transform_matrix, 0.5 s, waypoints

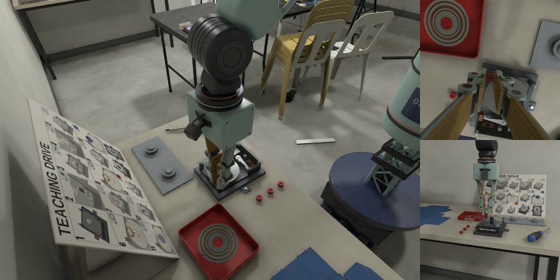R 949 -135 854, 0 0 -100, 8 -100 0, 15. Base. Camera 1180 197 1360, -39 -62 -68, -84 55 -3
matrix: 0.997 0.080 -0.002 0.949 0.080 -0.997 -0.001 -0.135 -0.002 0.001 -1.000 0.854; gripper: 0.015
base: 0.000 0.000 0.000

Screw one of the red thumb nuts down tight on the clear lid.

matrix: 0.997 0.074 -0.002 0.949 0.074 -0.997 -0.001 -0.135 -0.002 0.001 -1.000 0.856; gripper: 0.030
